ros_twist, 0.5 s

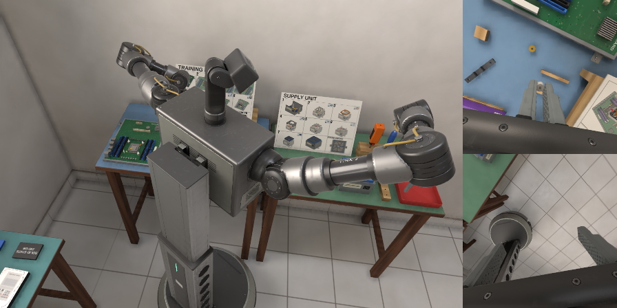R 401 -490 1266, 0 0 -100, 0 -100 0, 110. L 262 459 974, -7 7 -100, 70 71 0, 11. Base. Camera -523 -547 2129, 53 44 -73, 67 -74 4

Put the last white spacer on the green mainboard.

right_twist: {linear: {x: 0.000, y: 0.000, z: 0.000}, angular: {x: 0.00, y: 0.00, z: 0.00}}
right_gripper: {position: 0.110}
left_twist: {linear: {x: -0.229, y: 0.153, z: -0.036}, angular: {x: 0.00, y: 0.01, z: -0.19}}
left_gripper: {position: 0.008}
cmd_vel: {linear: {x: 0.000, y: 0.000}, angular: {z: 0.000}}
